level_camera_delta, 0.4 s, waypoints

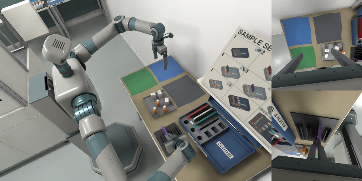R 24 1012 425, -28 73 62, -92 -1 -40, 9. L 33 809 893, 0 100 0, 40 0 -91, 128. Base. Camera 1078, -14 77 63, 98 18 0

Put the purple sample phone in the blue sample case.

R507451501500507500491 L500500500500500500500 B500500500
